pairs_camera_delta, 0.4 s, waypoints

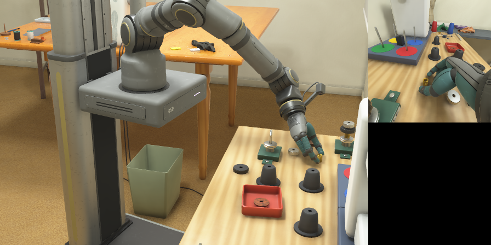R 323 79 1186, 57 82 1, -48 34 -81, 19, tips 13 17 104, 13 62 106, 5 37 63. Base. Camera 544, 0 -92 -38

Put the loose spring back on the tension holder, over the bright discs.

position x=+0 y=+0 z=+0 rotation rx=+0.4 ry=+0.4 rz=+0.6 grip=-10 thumb thumb_x=+0 thumb_y=+5 thumb_z=+0 index index_x=+0 index_y=-9 index_z=+0 middle middle_x=+0 middle_y=+0 middle_z=+0
